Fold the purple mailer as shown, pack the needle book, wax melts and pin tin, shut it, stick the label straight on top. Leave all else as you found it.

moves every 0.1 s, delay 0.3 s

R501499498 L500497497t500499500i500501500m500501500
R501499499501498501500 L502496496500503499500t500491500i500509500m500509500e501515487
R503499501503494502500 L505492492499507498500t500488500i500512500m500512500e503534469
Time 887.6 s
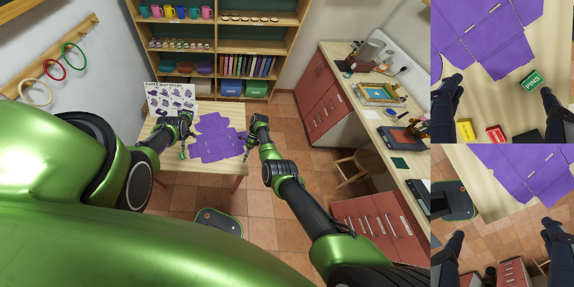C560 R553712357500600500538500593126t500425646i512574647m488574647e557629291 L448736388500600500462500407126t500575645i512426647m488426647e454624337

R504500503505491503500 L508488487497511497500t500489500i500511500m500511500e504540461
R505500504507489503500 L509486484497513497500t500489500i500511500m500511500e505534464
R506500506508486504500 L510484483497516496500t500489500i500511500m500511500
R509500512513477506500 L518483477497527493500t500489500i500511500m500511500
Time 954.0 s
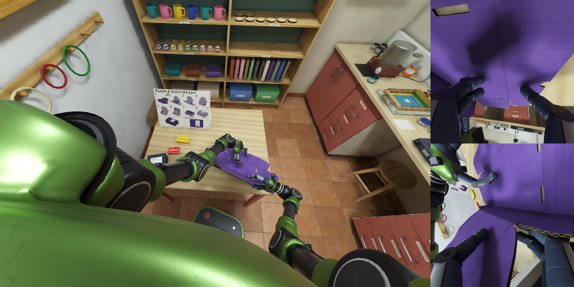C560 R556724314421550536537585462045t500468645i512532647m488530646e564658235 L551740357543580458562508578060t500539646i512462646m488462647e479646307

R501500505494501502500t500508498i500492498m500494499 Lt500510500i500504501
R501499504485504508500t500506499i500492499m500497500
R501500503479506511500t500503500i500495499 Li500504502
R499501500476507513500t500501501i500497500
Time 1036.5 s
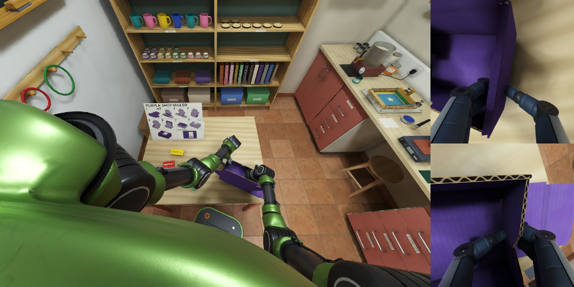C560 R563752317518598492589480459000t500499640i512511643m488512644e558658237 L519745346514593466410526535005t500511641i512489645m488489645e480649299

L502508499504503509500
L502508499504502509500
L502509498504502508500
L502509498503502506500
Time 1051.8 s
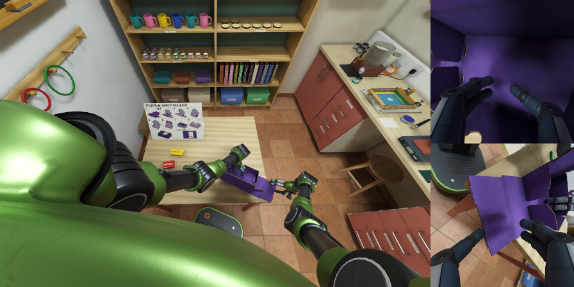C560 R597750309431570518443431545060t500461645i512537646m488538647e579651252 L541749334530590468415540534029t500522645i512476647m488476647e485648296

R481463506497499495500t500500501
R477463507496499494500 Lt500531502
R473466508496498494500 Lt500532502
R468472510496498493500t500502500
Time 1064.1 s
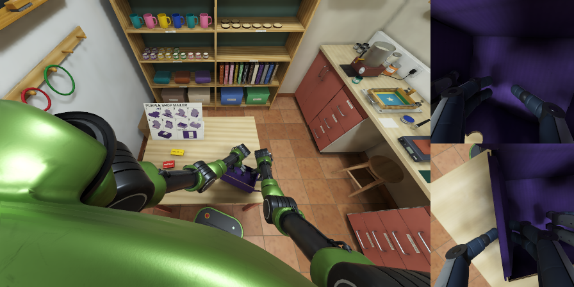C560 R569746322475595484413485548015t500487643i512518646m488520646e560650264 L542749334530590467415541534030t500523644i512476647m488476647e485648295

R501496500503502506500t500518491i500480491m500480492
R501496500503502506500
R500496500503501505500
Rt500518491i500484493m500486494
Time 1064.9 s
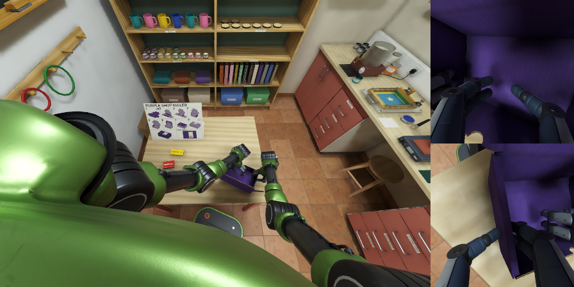C560 R569746322463593491418472550004t500490642i512511644m488511644e561652259 L541749334530590467415541534030t500524644i512476647m488476647e485648295

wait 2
R499499502499499498500
R498502502497498495500
R498504502496498493500
R498506502496497492500
R498509502496497491500
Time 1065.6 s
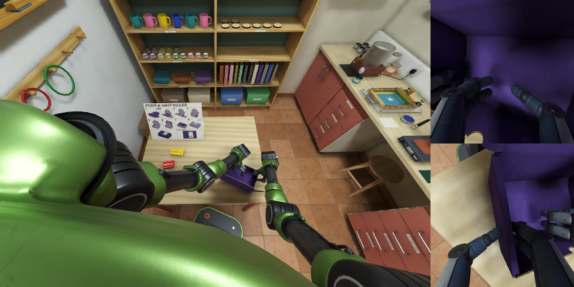C560 R569746322464593491418473550004t500490643i512511645m488511645e561652259 L541749334530590468415541534030t500524644i512476647m488476647e485648295

R498511502496497491500t500518491i500483493m500487495
R498513502495498491500
R498514502496498492500t500517492i500483493m500485494
R498513502497498494500 Lt500529503
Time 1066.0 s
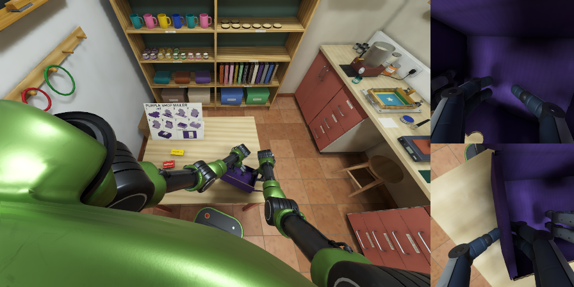C560 R570746322472595486414482548003t500491642i512511645m488511645e561650264 L542749334530590468415541534030t500524645i512476647m488476647e486648296

R498510501
R498506501
R498503500500500501500
hold
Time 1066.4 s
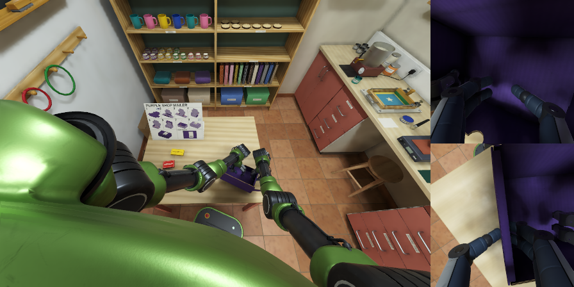C560 R570748323481596481412492547003t500492641i512512645m488512645e559647270 L542749335530590468415541534031t500524645i512476647m488476647e486648297

hold
hold
hold
hold
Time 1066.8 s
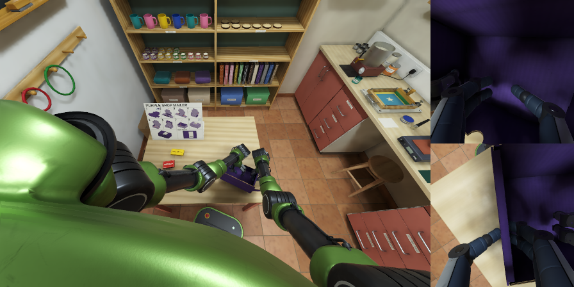C560 R570748323481596481412492547003t500491642i512512645m488512645e559648269 L542749334530590468415541534030t500524645i512476647m488476647e485648296

R500500501
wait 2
R499501501
R500500501
hold
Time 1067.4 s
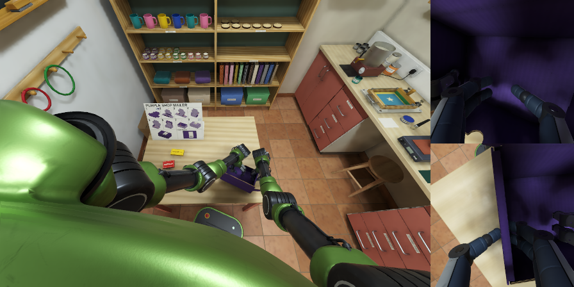C560 R570747322481596481412491547003t500491642i512512646m488512645e559648268 L542749334530590468415541534030t500524645i512476647m488476647e485648296

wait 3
Rt500508496i500491496m500492497 L496497498
R499501501t500500499i500499500m500499500 L496482498
R498502501t500498500i500501500m500501500 L495464498
R497503500t500497500i500503500m500503500 L496452498t500517501
Rt500497501i500504500m500504500 L498458498t500488499
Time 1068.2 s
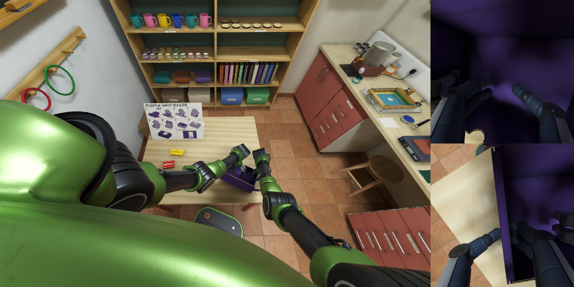C560 R570747322480596481412491547005t500491642i512513646m488513646e559648267 L541747333530590468415541534042t500535647i512476647m488476647e483649294

Rt500491501i500509500m500508500 L498474497t500477498
Rt500488502i500509500m500508500 L499489497t500477498
Rt500490502
Rt500494502m500504501 Lt500494499
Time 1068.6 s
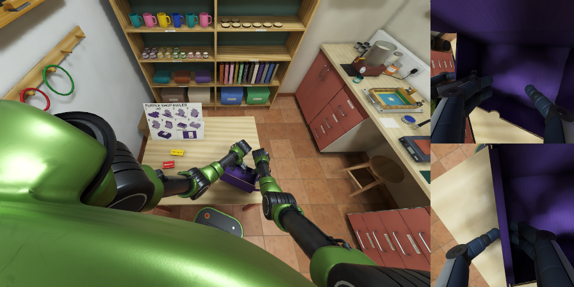C560 R569748321481596481412492547014t500486643i512517646m488517646e559648266 L540735332531589467415541534046t500539648i512476647m488476647e478652287

hold
Ri500501501
hold
R499500497t500499500
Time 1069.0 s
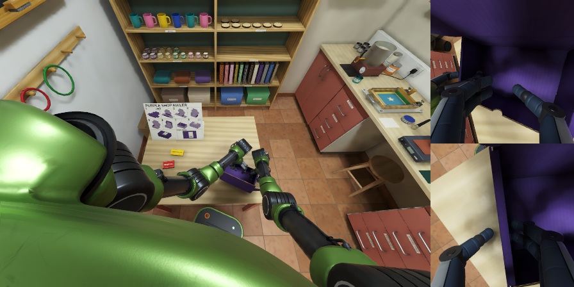C560 R569748321481596481412492547030t500476645i512523646m488523646e558648266 L540734332531589467415541534033t500526646i512476647m488476647e478652288

R500499496 L498500499
hold
hold
hold
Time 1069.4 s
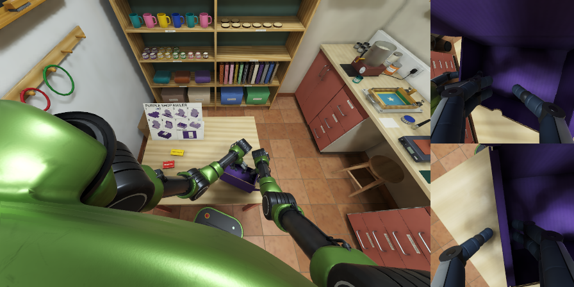C560 R569748321481596481412492547032t500475645i512524647m488524647e559648266 L540734332531589467416541534032t500526646i512476647m488476647e478653287

hold
R499498499 L498488499t500505500i500494500m500494500
R499495499 L494477500501500501500t500514500i500486500m500486500
R498483500 L484476502501500503500t500521500i500478500m500478500
R497470501 L471483504502500506500t500526500i500474500m500474500
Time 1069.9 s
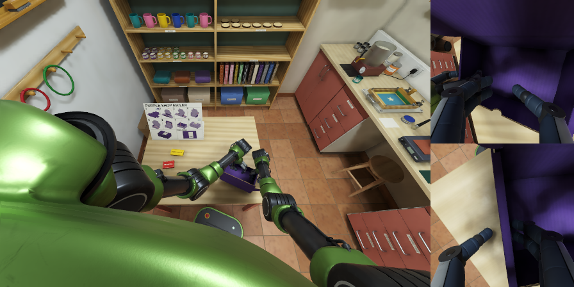C560 R569748320481596481412492547032t500475645i512524647m488524647e559649265 L540734332531589467416541534033t500526646i512476647m488476647e477653287

R496461502 L453491507503500509500t500527500i500472500m500472500
R498459503 L436497510503499512500t500527499i500475500m500477500
R504463511500500500500 L423501512503498512500t500519499m500483499
R511469519 L415504513503496511500i500489499m500489499
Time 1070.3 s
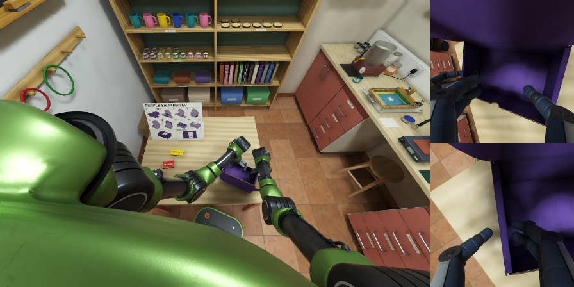C560 R569742321481596481412492547032t500475645i512524647m488524647e558650262 L534727333527591468414538534081t500550646i512452647m488452647e474654285

R516475525 L411507512502493510500
R519480526 L410508511502490510500
R522486517 L410509510501488510500
R527492505 L410509509501486510500
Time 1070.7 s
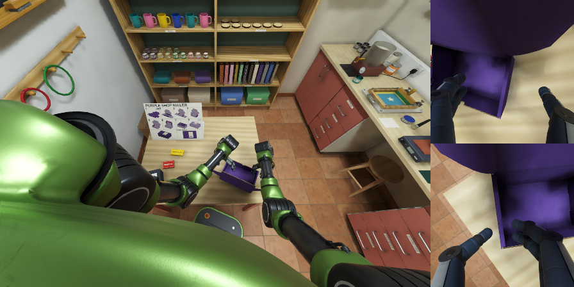C560 R570731325481596481412491547032t500475645i512524647m488524647e558651261 L510728338517595472409526533125t500572645i512430647m488430647e466656281

R539497491 L410509508501486509500
R553500481500500500500 L410509508501486508500
R564501475 L410510507502487508500
R568502473 L410510508502488508500
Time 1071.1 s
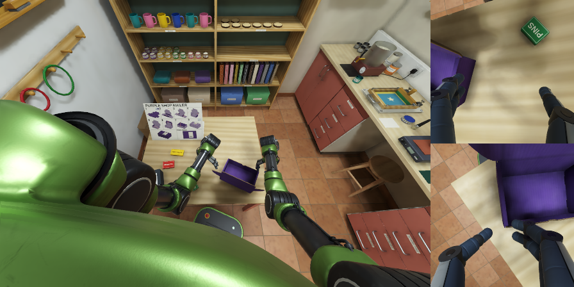C560 R578727330481596481412492547032t500475645i512524647m488524647e561648266 L481730341511596475403516520126t500573645i512428647m488429647e458658274

R563501475 L410510508502489508500
R551501479 L410509509503489507500
R533500486 L410509508503490507500
L413508508504491506500
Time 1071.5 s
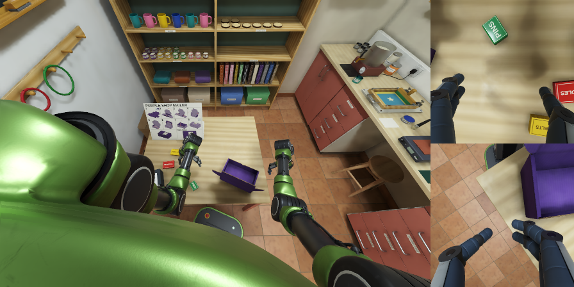C560 R598727323480596481412491547032t500475645i512524647m488524647e567649263 L453734345507597477401509506126t500573645i512428647m488429647e455658273

L426507506503493505500
L442506505503495504500
L464504503502497503500
L481501501
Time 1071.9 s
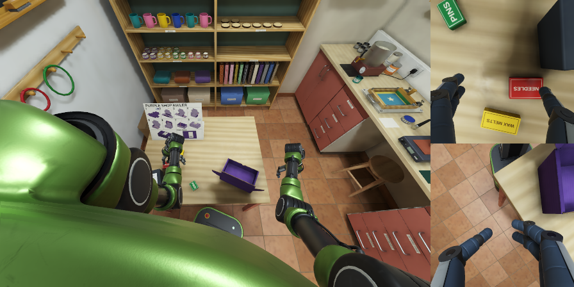C560 R608727319480596481412491547032t500475645i512524647m488524647e571649261 L425737347504598481400503495126t500573645i512428647m488429647e452658276

hold
hold
hold
hold
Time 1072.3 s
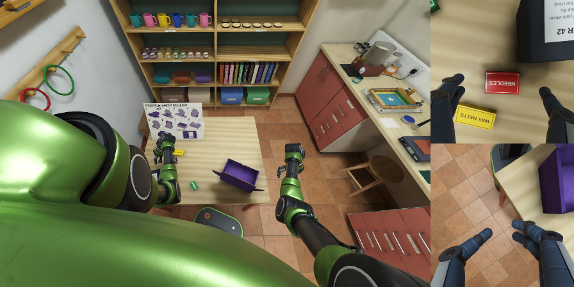C560 R609727319481596480412492547032t500475645i512524647m488524647e572649261 L413738348502598482400501492126t500573645i512428647m488429647e450657279

L501510502500498500500t500491500i500508500m500509500
L502519504500497500500t500488500i500512500m500512500
L503527505500496500500t500488500i500512500m500512500
L502529505t500489500i500511500m500511500
L502528502t500488500i500511500m500511500
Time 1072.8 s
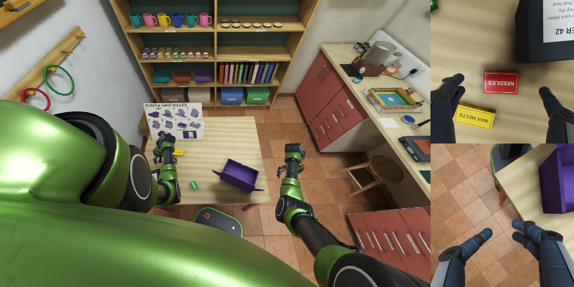C560 R609727319481596481412492547032t500475645i512524647m488524647e572649261 L413738349502598483400500491124t500571646i512430647m488431647e450657280

L501524501t500488500i500511500m500511500
L501517499t500498500i500500499m500500499
Lt500497500i500502500m500503500
Lt500494500i500505500m500505500
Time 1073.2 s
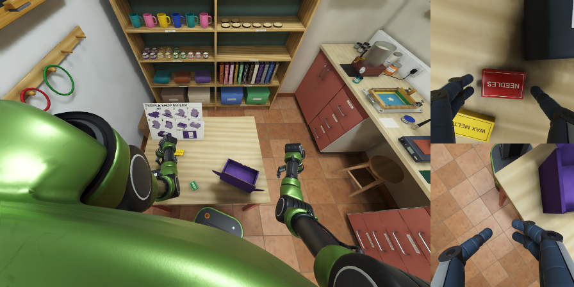C560 R609727319481596480412492547032t500475645i512524647m488524647e572649261 L413747350502598482401500488093t500555646i512445647m488446647e448656286

Lt500491500i500507501m500507501
Lt500491500i500508500m500509501
Lt500490500i500509500m500510501
Lt500490500i500510500m500511501
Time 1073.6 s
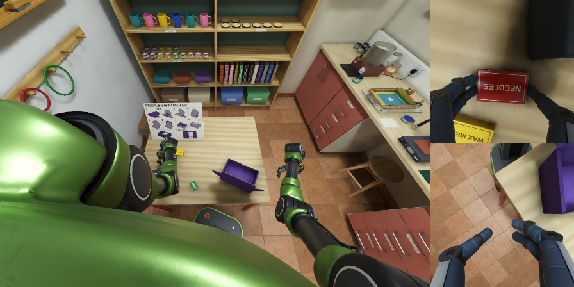C560 R608727319481596481412492547032t500475645i512524647m488524647e572649261 L414751351503598483401501488083t500550646i512450647m488450646e448655289

Lt500488499i500510500m500511500
Li500511500
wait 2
L499500498
L499491498
L499481498
L500472499
L500469499
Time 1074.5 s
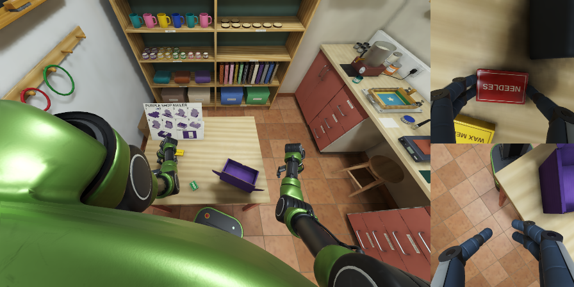C560 R608727319481596481412492547032t500475645i512524647m488524647e571649261 L414751351503599483401501488080t500548645i512451647m488451646e447656288

L501477498
hold
L500494499
hold
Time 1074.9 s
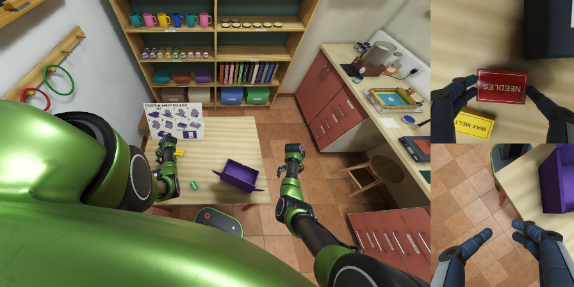C560 R609727319481596480412492547032t500475645i512524647m488524647e572649261 L414745350502598483401500488080t500548645i512451647m488451646e449656284

hold
hold
L514497498500502501500
L530495496500505501500
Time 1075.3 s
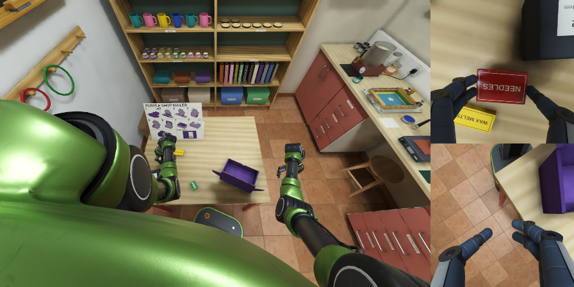C560 R609727319481596480412492547032t500475645i512524647m488524647e572649261 L413741350502598483401500488080t500548645i512451647m488451646e449657283

L551492494501509501500
L566490492501512501500
L577488491501515501500
L581487491501517500500
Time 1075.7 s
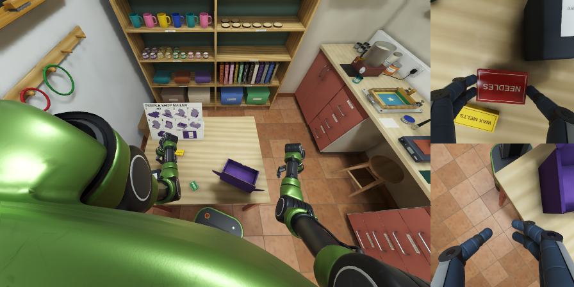C560 R609727319481596480412492547032t500475645i512524647m488524647e572649261 L417741350501598483401499490080t500548645i512451647m488451646e450657282

L583487491501518500500
L583487490501519499500
L584486490501520499500
L584487489500520499500
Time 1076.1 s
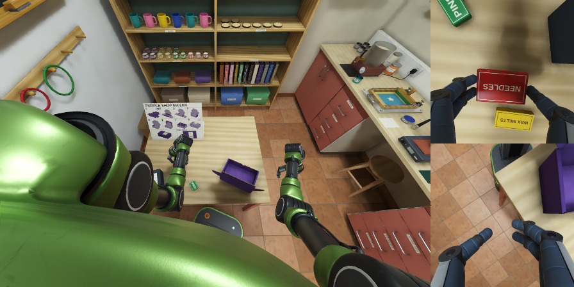C560 R608727319481596480412492547032t500475645i512524647m488524647e571649261 L439737348497599484400497505080t500548645i512451647m488451646e454658274

L584487489499521499500
L584487488499521499500
L584487486498521499500
L584488485498521499500
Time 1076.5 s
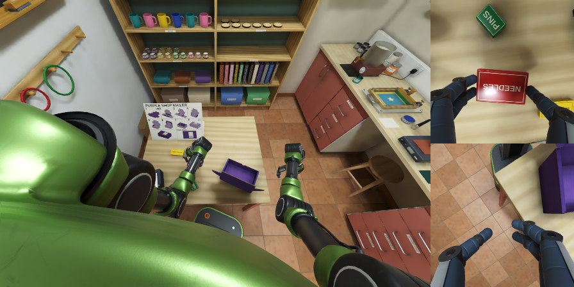C560 R608727319481596480412492547032t500475645i512524647m488524647e571649261 L466733346493599486404497526080t500548645i512451647m488451646e456658271

L584490483498521499500
L583492481498520499500
L583494479498519499500
L582496479498519498500
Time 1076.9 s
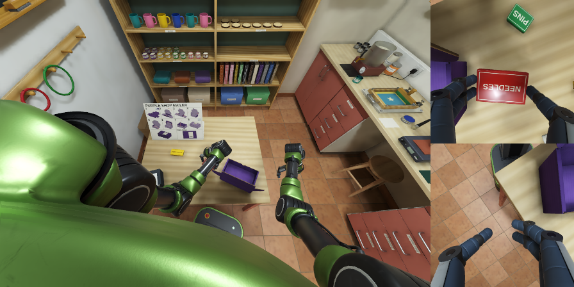C560 R608727319481596480412492547032t500475645i512524647m488524647e571649261 L492730342490599487412497548080t500548645i512451647m488451646e461658274

L577498479499517498500
L569502480499515498500
L552513483499511499500
L535525487500507499500
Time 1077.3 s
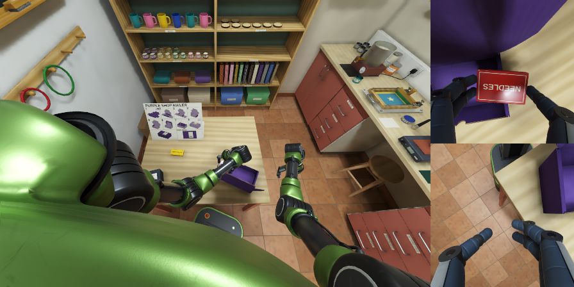C560 R608727319481596480412492547032t500475645i512524647m488524647e571649261 L522728335487598488426499568080t500548645i512451647m488451646e476655280

L521538491
L512544493
L507542494
L503536495
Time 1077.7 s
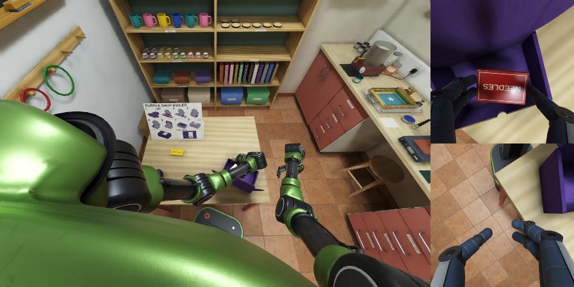C560 R608727319481596481412492547032t500475645i512524647m488524647e571649261 L537731331486598489435499576080t500548645i512451647m488451646e485651283

L501529497
L500523498
L499514499
hold
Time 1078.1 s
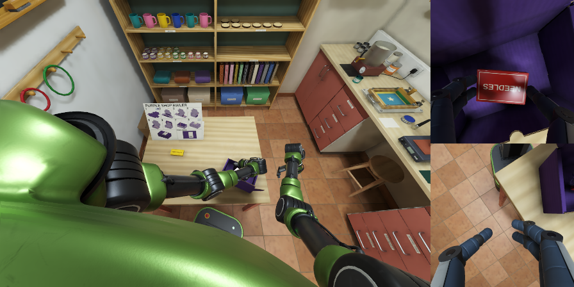C560 R608727319481596481412492547032t500475645i512524647m488524647e571649261 L541745329486598489436499577080t500548645i512451647m488451646e494646286

hold
hold
hold
hold
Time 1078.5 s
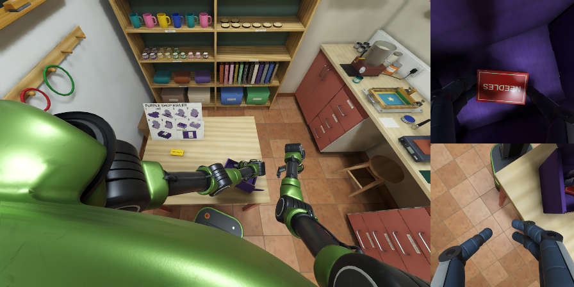C560 R608727319480596481412492547032t500475645i512524647m488524647e571649261 L542750329487598489436500577080t500548645i512451647m488451646e500642289

L499499500500500500500
hold
hold
hold
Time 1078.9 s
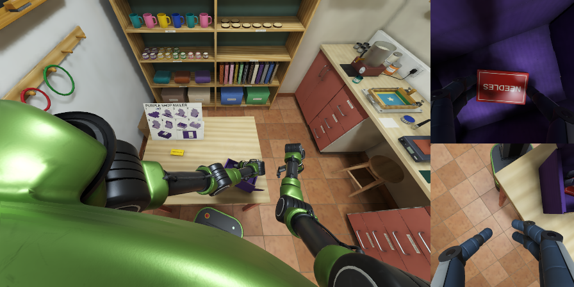C560 R608727319481596481412492547032t500475645i512524647m488524647e571649261 L542751329487599488436501577080t500548645i512451647m488451646e500642290

L499499499500500500500
hold
hold
hold
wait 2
